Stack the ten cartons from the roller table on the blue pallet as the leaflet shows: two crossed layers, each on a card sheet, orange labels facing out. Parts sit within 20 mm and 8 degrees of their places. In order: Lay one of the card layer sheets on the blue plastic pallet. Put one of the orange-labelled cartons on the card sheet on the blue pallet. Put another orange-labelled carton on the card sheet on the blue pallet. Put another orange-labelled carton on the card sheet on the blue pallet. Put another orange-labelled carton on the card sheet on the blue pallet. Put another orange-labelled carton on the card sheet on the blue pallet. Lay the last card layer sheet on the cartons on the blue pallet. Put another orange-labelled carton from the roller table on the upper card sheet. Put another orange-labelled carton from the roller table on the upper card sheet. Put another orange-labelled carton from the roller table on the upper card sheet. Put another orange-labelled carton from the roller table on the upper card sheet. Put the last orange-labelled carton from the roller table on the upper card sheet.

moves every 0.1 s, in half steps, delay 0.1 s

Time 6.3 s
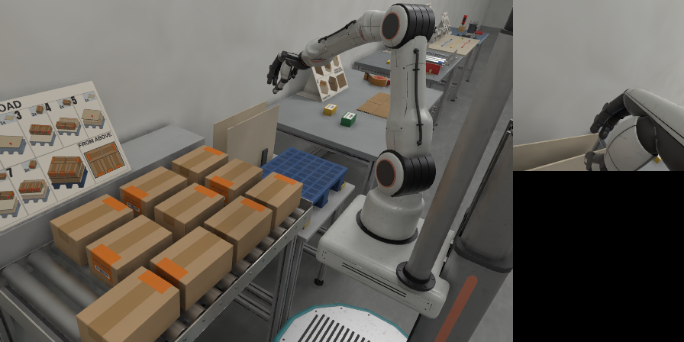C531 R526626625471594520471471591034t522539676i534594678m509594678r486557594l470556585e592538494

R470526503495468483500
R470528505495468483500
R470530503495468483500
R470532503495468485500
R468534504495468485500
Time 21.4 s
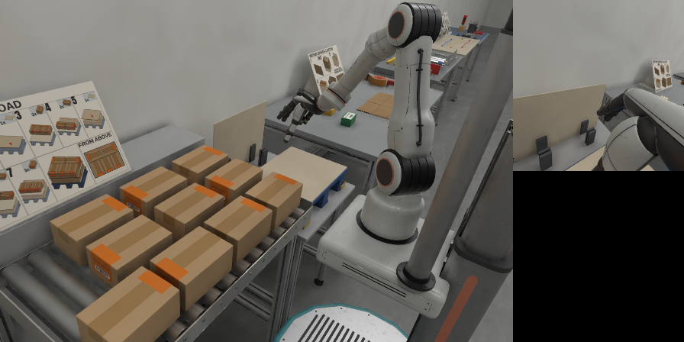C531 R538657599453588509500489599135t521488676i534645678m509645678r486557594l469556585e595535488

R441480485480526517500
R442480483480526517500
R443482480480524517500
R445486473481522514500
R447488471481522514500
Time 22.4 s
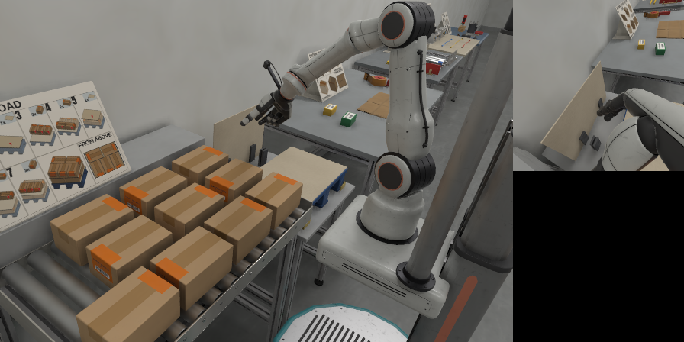C531 R505648585433574506544533583135t521488676i534645678m509645678r486557594l469556585e588534481

R443492439475522512500
R443492432473522513500
R445492427472522511500
R448492422471522509500
R449492418469520508500
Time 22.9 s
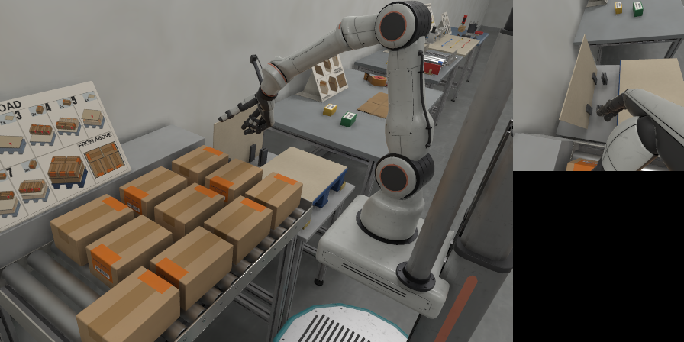C531 R489646567427568506557556560135t521488676i534645678m509645678r486557594l469556585e585534477

R450494411469520508500
R451494406468520506500
R456494401468520504500
R459492398467518502500
R462494395469516502500
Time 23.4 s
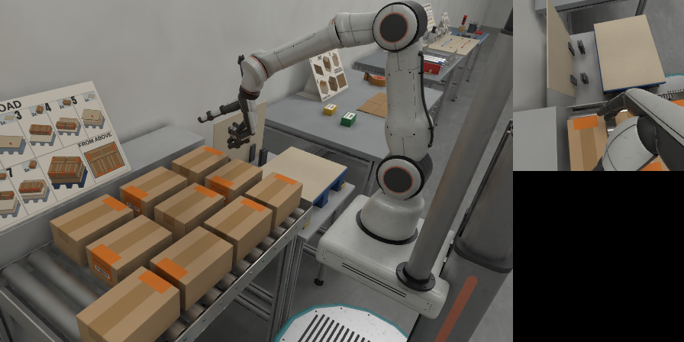C531 R476644542425566505564571528135t521488676i534645678m509645678r486557594l469556585e582534473

R465494396470516499500
R470496394470514497500
R474496393470512497500
R476496392471512495500
R480496393470512493500
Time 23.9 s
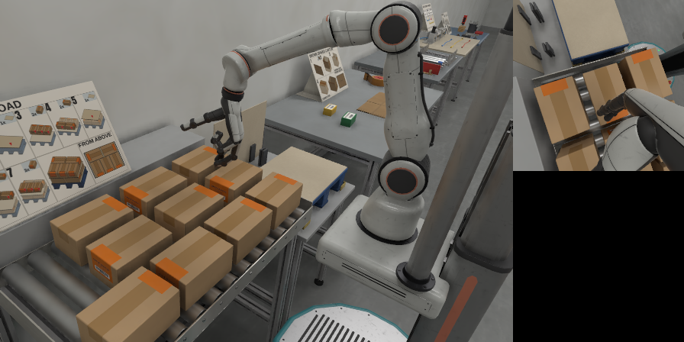C531 R467643513427569500569573498135t521488676i534645678m509645678r486557594l469556585e579534470

R482496392472512490500
R486496391474510490500
R488498390473508488500
R493500393473508488500
R495500392474508485500
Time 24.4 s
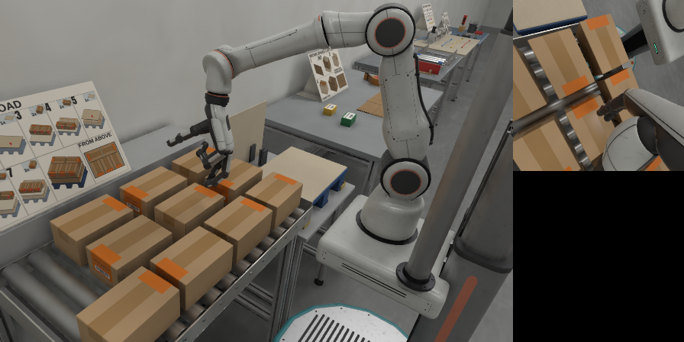C531 R463643483435576491575561473135t521488676i534645678m509645678r486557594l469556585e573536467

R497502394476508483500
R501508392477508480500
R504510394476508478500
R511510396478506478500
R519512395480506477500
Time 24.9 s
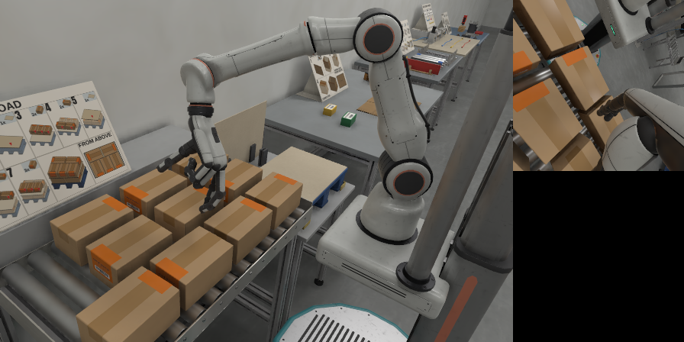C531 R464645453449584481581538455135t521488676i534645678m509645678r486557594l469556585e564539463

R528512399482504476500
R537514404483504474500
R530520423483506474500
R517528448486508475500
R509530470488508476500
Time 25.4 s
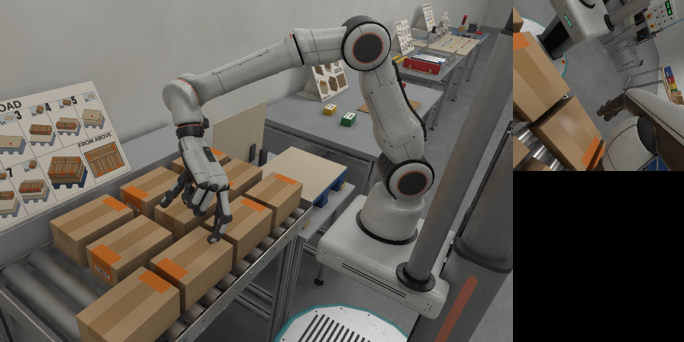C531 R472649428469591472583512446135t521488676i534645678m509645678r486557594l469556585e556544459

R503528484492508482500
R500516494495506491500
R502506499
R503498501
hold
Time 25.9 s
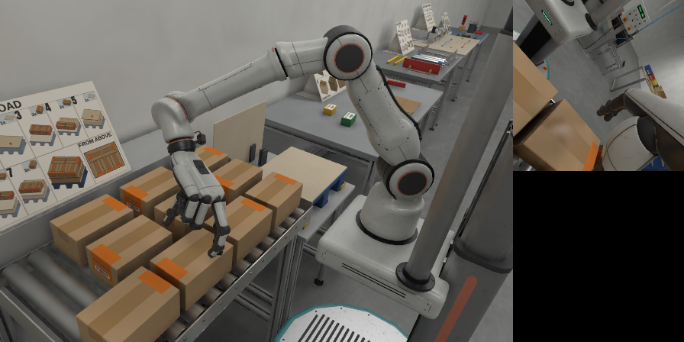C531 R473654424479593469581499441135t521488676i534645678m509645678r486557594l469556585e551548459

hold
hold
hold
R505496503
hold
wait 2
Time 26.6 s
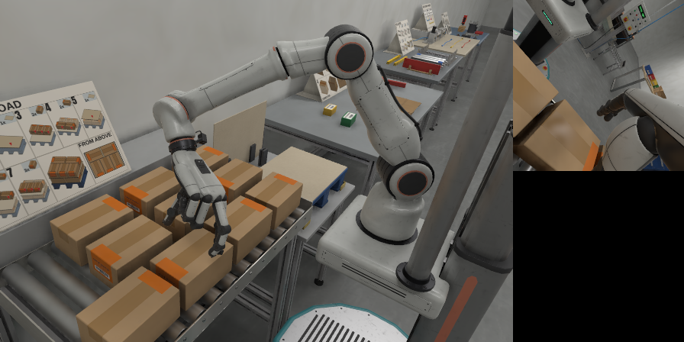C531 R473654424478593469581500441135t521488676i534645678m509645678r486557594l469556585e552547459

R507512502
R512526505500498500500
R514536506
R514540506
R510542505
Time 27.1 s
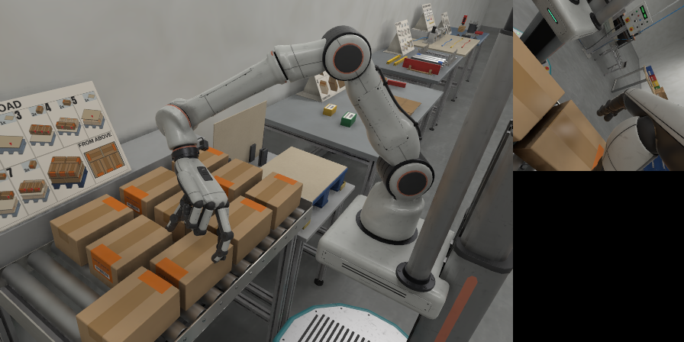C531 R476662425478593469582500442135t521488676i534645678m509645678r486557594l469556585e550548460

R505540503
R503534501
R502526499
R502514499
hold
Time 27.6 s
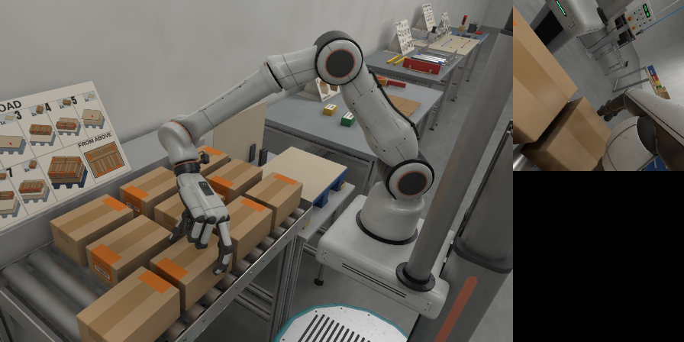C531 R476670425479593469582499442135t521488676i534645678m509645678r486557594l469556585e547551460

hold
R503502501t500503500i500499500m500497500
R503508501t500505500i500497500m500495500
R503510501t500505500i500497500m500495500
R504508501t500499500i500497499m500495500
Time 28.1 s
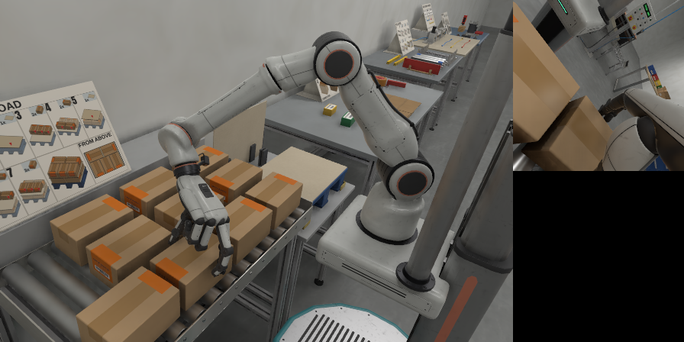C531 R476672426478593469582500442128t521492676i534642678m509640678r486557594l469556585e546552460

Ri500496499m500495500
Ri500496499m500495500
Ri500494500m500495500
Ri500493500m500495500
Ri500493500m500495500
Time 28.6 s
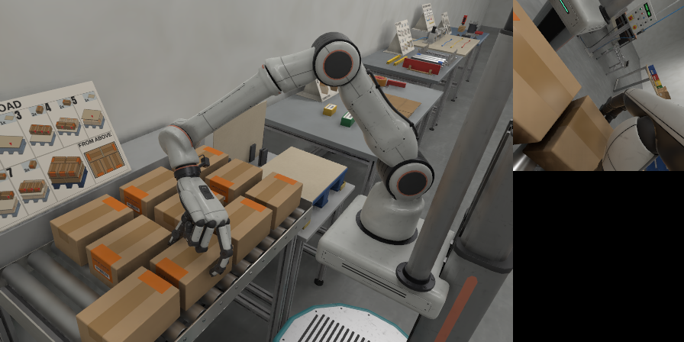C531 R476672426478593469582500442123t521489676i534633678m509633678r486557594l469556585e546552460

Ri500493500m500495500
Ri500498500m500495500
Rt500514503i500493501m500495500r500500498l501500499
Rt501528504i499487501m500490499r500500496l501501496
Rt501539504i499482501m499485499r500500496
Rt501536503m499484498r500500496l501501496
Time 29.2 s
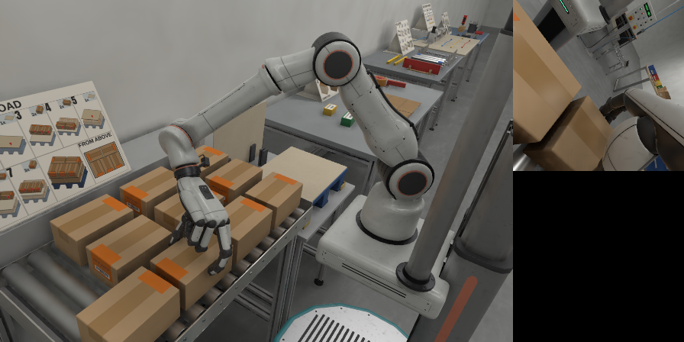C531 R476672426479593469582500442114t521494677i534629678m509629678r486557590l470556581e546552460

Ri499480500m499483498r500500496l501501497
R502498499m500482498r500500496l501501497
R502494499t500531502r500501496l500501497
R502488499r500501496l500500497
R503470501r500501496l500501497
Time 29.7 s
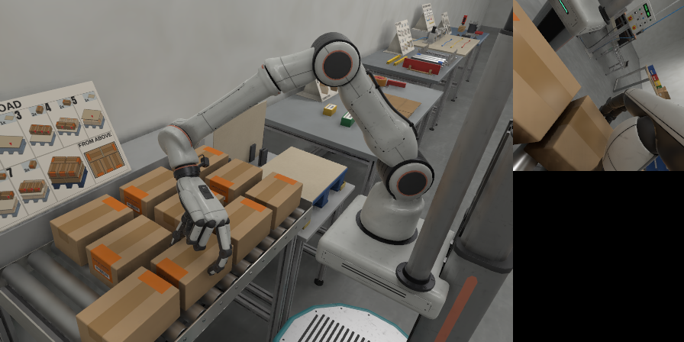C531 R476672425479593469582499442112t522496678i534629678m509629678r486558585l470558576e546552460

R503450501
R504426501r499501497l500501497
R504406501
R505392503
R507392510500502500500r500502499
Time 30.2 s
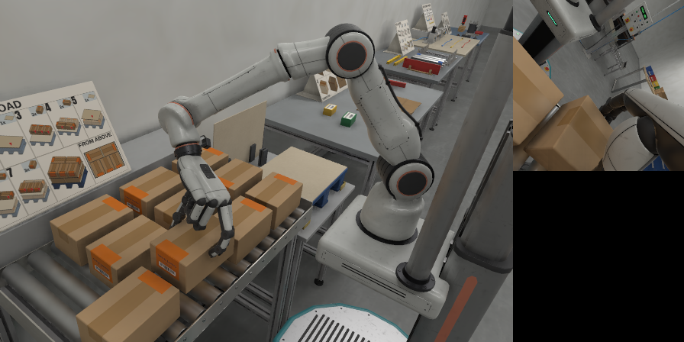C531 R476652426478592469582500442112t522496677i534629678m509629678r486559580l469559573e555545460

R522414541500508500500
R535438575500512500500
R545460595499516498500
R548472598499518498500
R549482602499518498500
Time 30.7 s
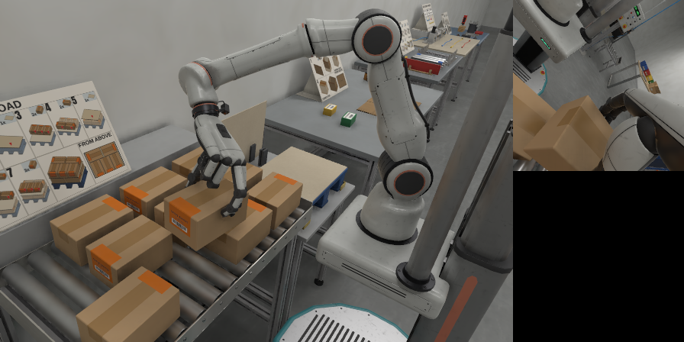C531 R485637445474592471574500433112t521496677i534629678m509629678r486560580l469559572e569537465

R549484602499518498500
R547488602501520497500
R547492601504520499500
R549494602504522499500
R549494602501522497500
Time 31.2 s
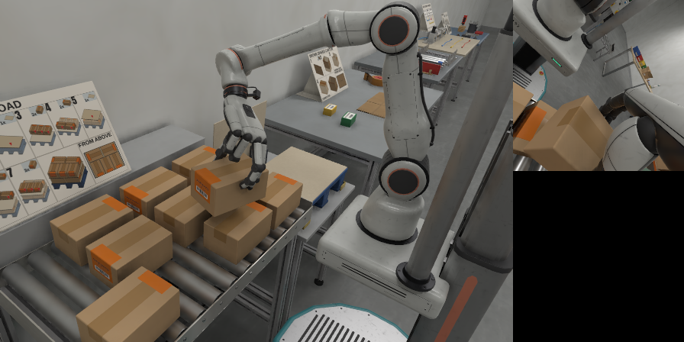C531 R497634472469592476560500420112t521496677i534629678m509629678r486560580l469559572e581534470

R549496602501522497500
R550498604501522497500
R550500604502524499500
R547502602504524499500
R547502601503524497500
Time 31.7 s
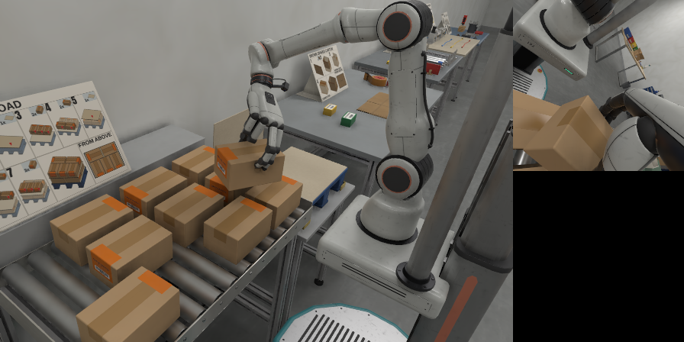C531 R509634500465592483542499409112t521496677i534629678m509629678r486560580l469559572e586533476

R547504601501524497500
R549506600502524499500
R549506602504524499500
R547506602504524499500
R547508601502526499500
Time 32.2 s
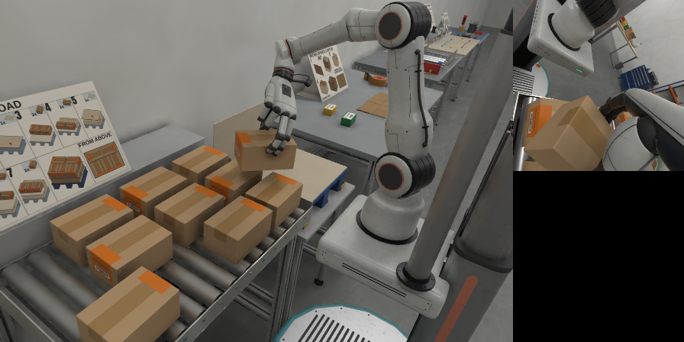C531 R521636527463592491520498402112t521496677i534629678m509629678r486560580l469559572e588535485

R547510601502526499500
R547510601504524499500
R547512601504524499500
R549514600504526499500
R549514600502526499500
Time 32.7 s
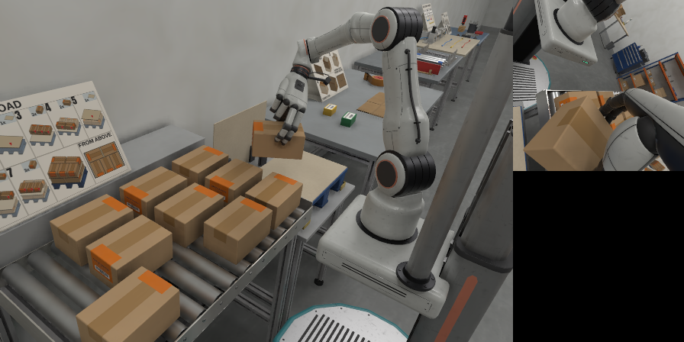C531 R534640555462593499497498400112t521496677i534629678m509629678r486560580l469559572e589540499

R546516599503524501500
R546518599504524501500
R546520597504524499500
R546522597504524499500
R544526597504522501500
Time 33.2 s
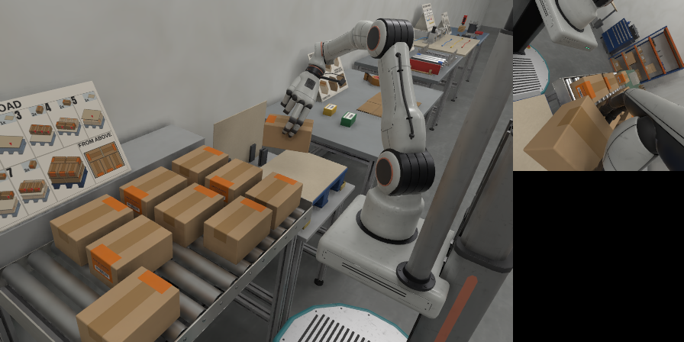C531 R546646582463593507476497403112t521496677i534629678m509629678r486560580l469559572e593550515

R546528599504522501500t499530502i498480500m500483499r499501499
R545530595504522501500
R543534593504522501500
R541538590504522501500
R541546588504520501500
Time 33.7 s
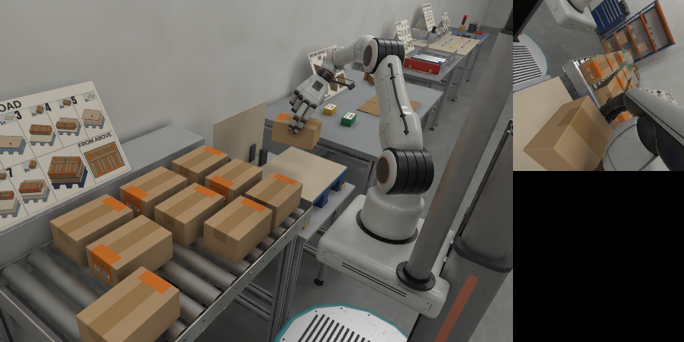C531 R557656608466593513457497410112t521495677i534629678m510629678r485561580l469559572e598567532

R539550582506518500500
R533558571506516500500
R528560560504516501500
R520552542504512501500
R512538525506508500500
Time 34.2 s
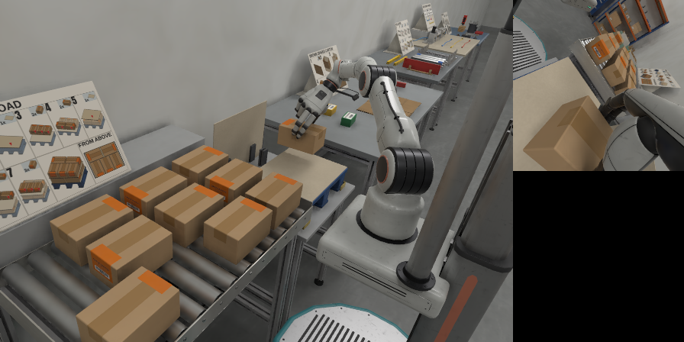C531 R565672626468593518445497416112t521495677i534629678m510629678r485561580l469559572e603589543

R506518511
R501504502504502501500
hold
hold
hold
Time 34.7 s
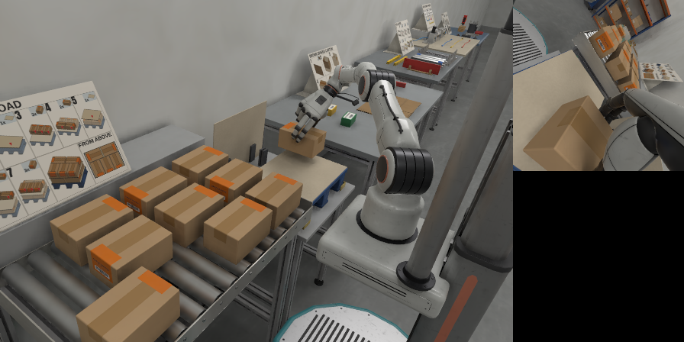C531 R566675628468593521444499417112t521495677i534629678m510629678r485561580l469559572e603590543

hold
R501494496
hold
R499492496
Rt501530502m499483498
hold
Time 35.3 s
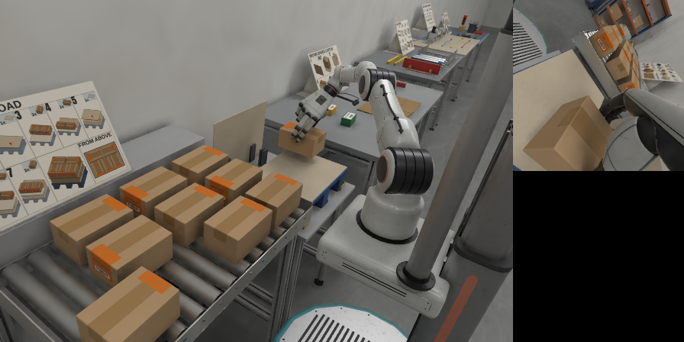C531 R566675628468593521444499417112t521495677i534629678m510629678r485561580l469559572e603589543

hold
R503512495
R503530495501500502500
R501542496
R501540497503500501500
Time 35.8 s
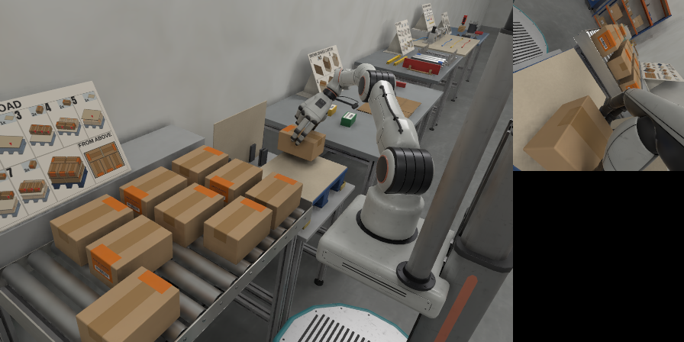C531 R566681627468592521444499417112t522495677i534629678m509629678r485561580l469559572e603592544

R501534497
R501522497
R501508497
hold
hold
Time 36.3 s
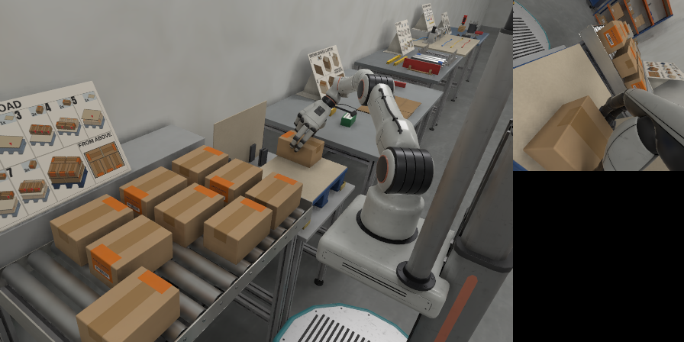C531 R566687627467592521444499417112t522495677i533628678m509628678r485561580l469559572e603594545

R499500498t499523502i499486500m500488499
Rt500508501i500495500m500496500
R499498498t500499500i500501500m500501500
R500494500i500502500m500502500
R502478499t500500501i500502500m500502500
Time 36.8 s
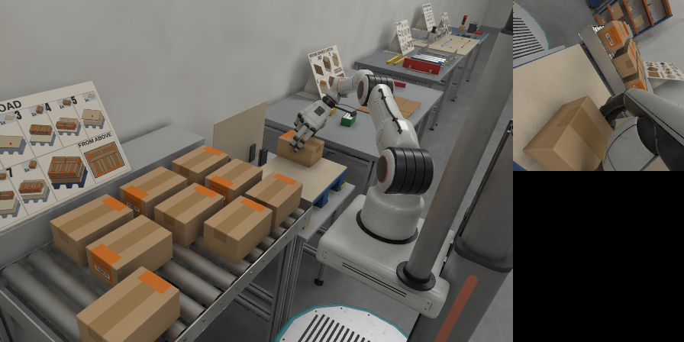C531 R566687627467592521444499417118t522491676i533631678m509630678r485561580l469559572e603594545

R501460496t500500501i500502500m500502500
R496434489502496499500t500496499i500506500m500506500r500499502l500499502
R489420480499492498500t500493498i500510501m500514500l501497504
R472422459499484498500t500494498i500507501m500512500r500497508l501498507
R455432437501476497500t500498499i500505500r500498506l501499504
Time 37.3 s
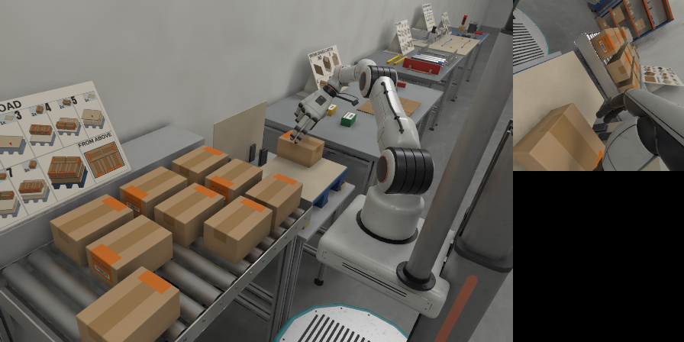C531 R563671623466592520449500414136t522485675i534641678m509643678r485559583l469556576e601583541

R448442422503472495500t500502501i500503500m500501500l501500503
R447448414502470493500t500503501r500500503l500500502
R448456410503468491500t500503501i500501500l500500502
R449460407505468490500r500500503l500500502
R451464405505468490500r500500503l501500502
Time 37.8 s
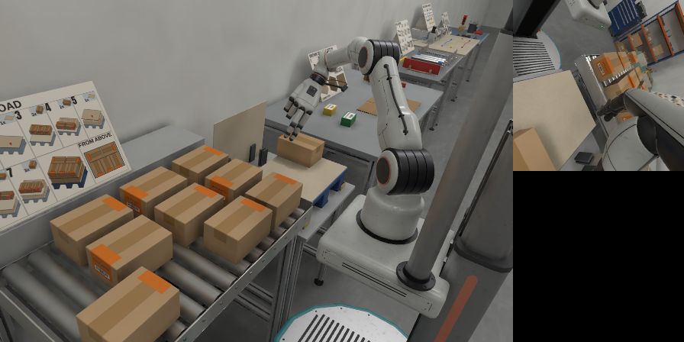C531 R548657598467593517478510403134t522489676i534644678m509645678r486558590l469556581e592561526

R451468400507468489500r500500503l501500502
R455470399507466489500r500500503l501500502
R460472395508466491500l501500502
R465476396504464492500
R467478397502462493500r500499501l500499501
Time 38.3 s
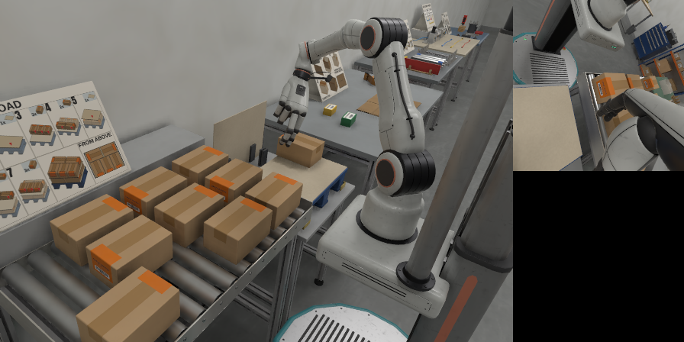C531 R537650574469594516507519402134t522489676i534644678m509644678r486558593l470556584e586545505

R471482404498462494500
R476484405492462496500
R481488407489462497500
R484490411489464497500l501500500
R487494412487464498500
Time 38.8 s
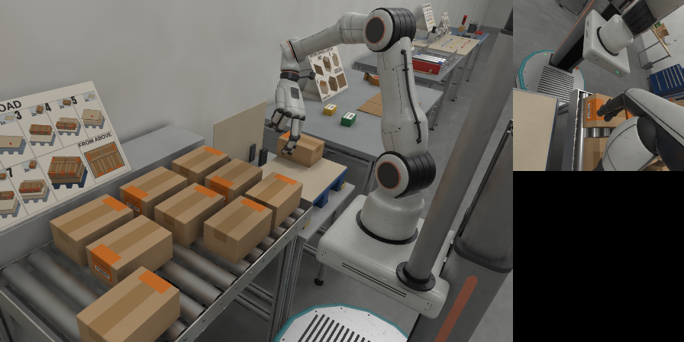C531 R531646549469595502540515410134t522489676i534644678m509644678r486557594l469555584e584539493

R489496413484464497500
R490500415484464497500
R491504413486464496500
R493510406486464496500
R494514403488466495500
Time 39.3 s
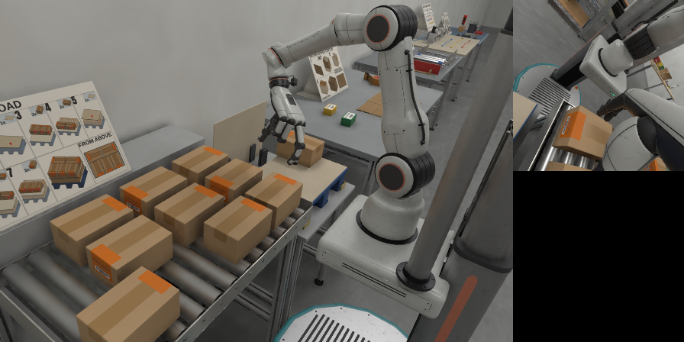C531 R528646524473595481569505427134t522489676i534644678m509644678r486557594l470555584e581537486

R497526406490468495500
R502536415492470496500
R502540441495478497500
R500532466497488499500
R500518485498494501500
